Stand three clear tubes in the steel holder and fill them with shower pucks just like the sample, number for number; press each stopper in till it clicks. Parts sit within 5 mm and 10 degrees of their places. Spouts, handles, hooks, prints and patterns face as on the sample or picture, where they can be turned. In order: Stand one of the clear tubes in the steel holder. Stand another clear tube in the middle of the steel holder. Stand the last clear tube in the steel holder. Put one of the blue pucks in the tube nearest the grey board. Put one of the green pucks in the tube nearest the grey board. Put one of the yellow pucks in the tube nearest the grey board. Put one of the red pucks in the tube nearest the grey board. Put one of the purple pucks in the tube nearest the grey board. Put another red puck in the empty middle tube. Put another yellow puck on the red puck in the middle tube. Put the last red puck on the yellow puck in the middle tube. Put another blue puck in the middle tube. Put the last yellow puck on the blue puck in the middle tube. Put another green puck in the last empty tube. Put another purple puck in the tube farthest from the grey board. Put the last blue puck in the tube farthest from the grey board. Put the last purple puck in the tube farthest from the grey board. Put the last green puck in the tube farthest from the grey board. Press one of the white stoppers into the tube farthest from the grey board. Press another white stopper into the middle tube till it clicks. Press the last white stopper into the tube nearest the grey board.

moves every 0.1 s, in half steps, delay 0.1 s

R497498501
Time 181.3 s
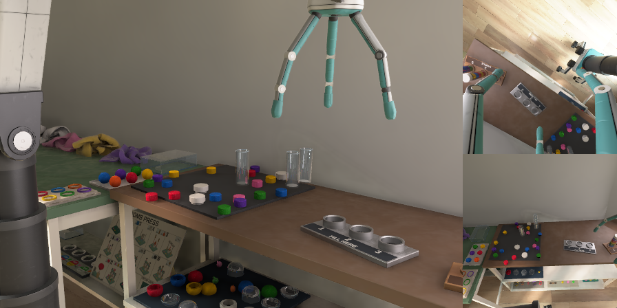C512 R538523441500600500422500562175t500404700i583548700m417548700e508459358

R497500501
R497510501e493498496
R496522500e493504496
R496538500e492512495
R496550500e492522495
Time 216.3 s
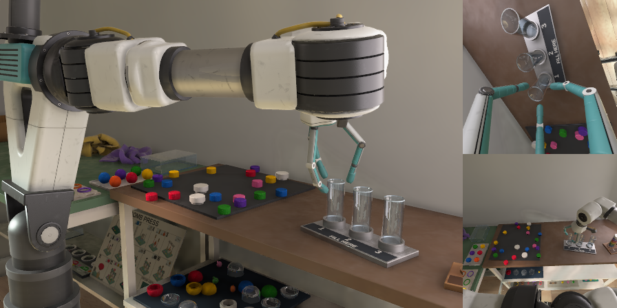C512 R551564498522594525404517522054t500466700i529516699m471517700e529503394

R458428615487500510500t500505500i496498500m504497500e558458641
R451458644485500511500t500503499i496498499m504498499e557456676
R448478662484500513500t500507498i491495497m509495497
R447492670484500513500t500502499i497498499m503499499
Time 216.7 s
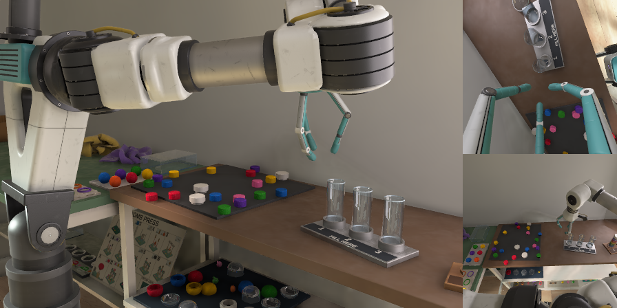C512 R546554513517597519403513521044t500472699i524514699m475514699e537498412

R445500670484500513500t500505499i494497499m506497499
R450516659486500514500t500497502i504503502m496502502
R454536643487500512500t500497501
R462576616487500512500t500497501
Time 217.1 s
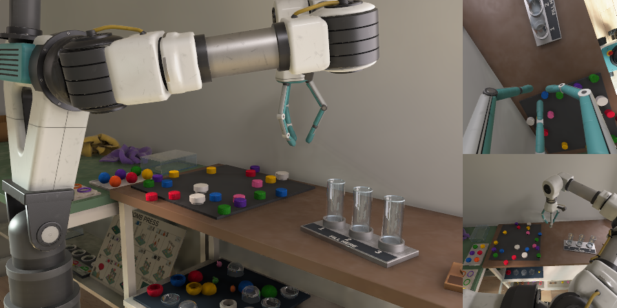C512 R536554543508599508402506520036t500474699i520512699m479512699e540495452

R473612590487500512500
R483634560489500511500i501500500
R490634535493500508500
R494608515e496550520
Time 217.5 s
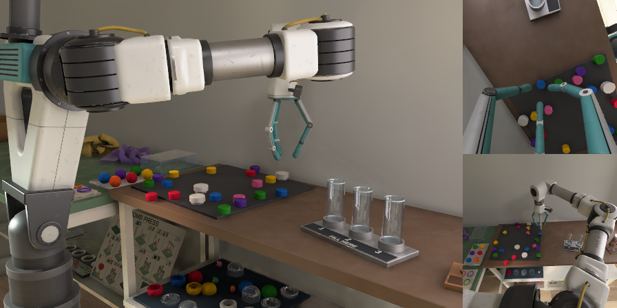C512 R532569556502600501402502520041t500473699i523514700m477513700e538501466

R494580504
R496544500
hold
hold
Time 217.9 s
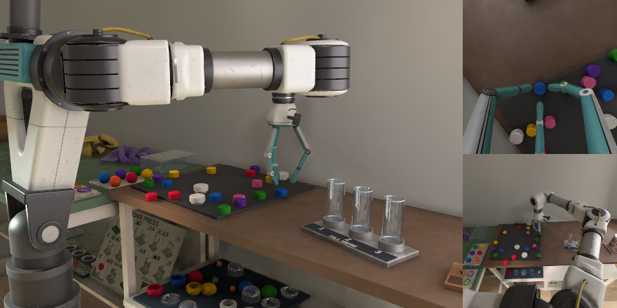C512 R531585558500600499402500520041t500473699i524514700m477513700e537508469

hold
hold
R497508501
R497518503
R497526501
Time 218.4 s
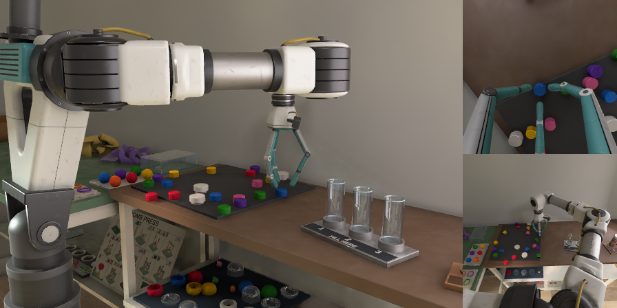C512 R531586558500600500402500520041t500473699i524514700m477513700e537508469

R497526501t500503500i497498500m503499500
R496520500t500508500i495497500m504497500
R496512500t500505500m504497500
Rt500505500i495497500m504497500
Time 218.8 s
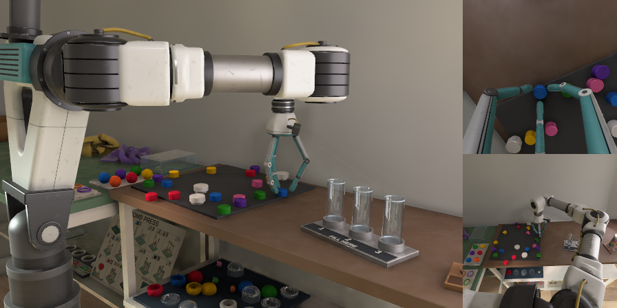C512 R531591558500600500402500520032t500478699i520512700m480511700e537511470

R498500499t500504500i495497500m505498500
Rt500502499i497498499m503499499
R498498499t500505498i493496497m507496497
R498492499
R499482497
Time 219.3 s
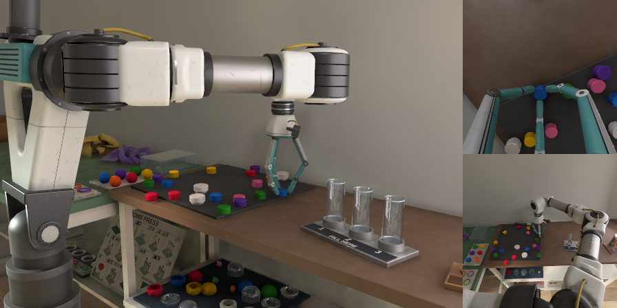C512 R531591558500600500402500520027t500481699i517510699m483510699e537511469

R504464484
R510448465
R523436432
R535430402
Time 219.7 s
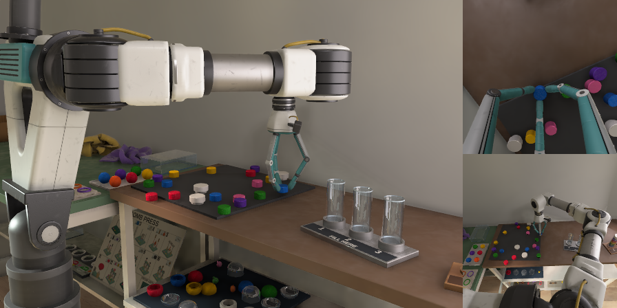C512 R532586555501600500402501520026t500481699i517510699m483509699e539508464

R545428376
R550430363
R553432357
R553432357
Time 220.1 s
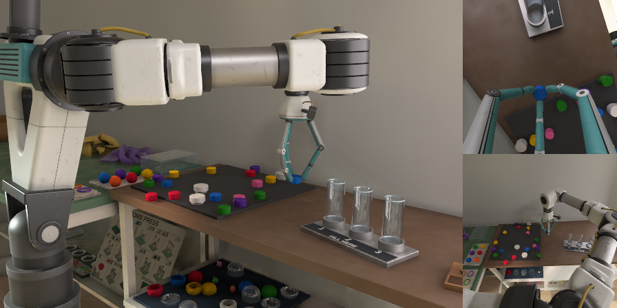C512 R540575536501600500402501520026t500481699i517510699m483509699e541503443

R550434358e490476364
R549436362
R543444375
R536458394
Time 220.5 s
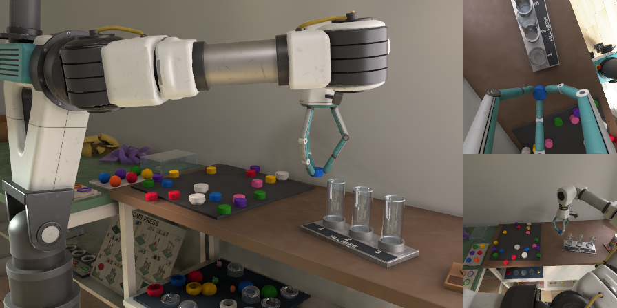C512 R548565515501600501402500520026t500481699i517510699m483509699e540500426

R525480426
R516500455
R506506479
hold
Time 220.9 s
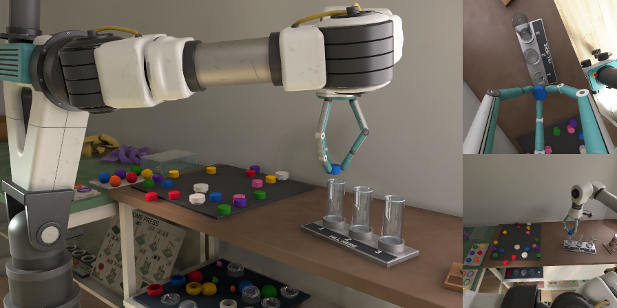C512 R553561501500600500402500520026t500481699i517510699m483509699e537500414

hold
hold
R500506500
R503512499
R503520499
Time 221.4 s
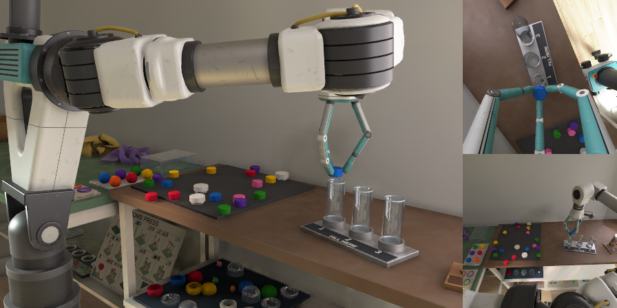C512 R554562499500600500402500520026t500481699i517510699m483509699e537501413

R500520500t500503499i495497499m504498499
R498516499t500501500i498499500m502499500
R497510501t500499500i501500500m499500500
Rt500499500i501501500m499501500
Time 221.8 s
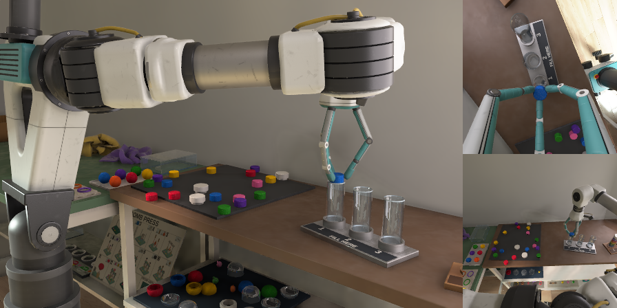C512 R554566499500600500402500520027t500481699i518510700m482510699e537502413

Rt500498500i502501500m498501500
R496494500t500497500i502501500m498501500
R495488502t500495500i504502500m496502500
R489478511t500495500i504502500m497502500
